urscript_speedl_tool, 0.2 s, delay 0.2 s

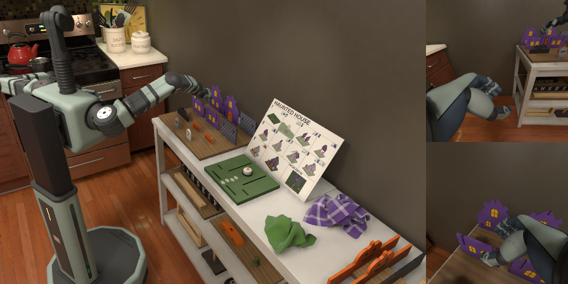R -44 802 1710, -34 73 59, 88 2 48, 51, tips 12 8 104, 17 71 106, 3 71 106, -10 71 102. L -635 864 1716, 57 72 -40, -57 0 -82, 33, tips 13 -16 104, 18 -62 105, 3 -63 105, -10 -63 102. Base. Camera 943, 2 54 84, 100 -3 0

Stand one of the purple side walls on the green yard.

speedl(in_tool([-0.011, 0.001, 0.023, -0.01, 0.00, -0.03]), a=5) # right
rq_move(93) # right
set_thumb([0.000, 0.000, 0.000]) # right
set_index([0.000, 0.000, 0.000]) # right
set_middle([0.000, 0.000, 0.000]) # right
set_ring([0.000, 0.000, 0.000]) # right
speedl(in_tool([0.000, 0.000, 0.000, 0.00, 0.00, 0.00]), a=5) # left
rq_move(148) # left
set_thumb([0.000, 0.000, 0.000]) # left
set_index([0.000, 0.000, 0.000]) # left
set_middle([0.000, 0.000, 0.000]) # left
set_ring([0.000, 0.000, 0.000]) # left
set_base([0.000, 0.000, 0.00])
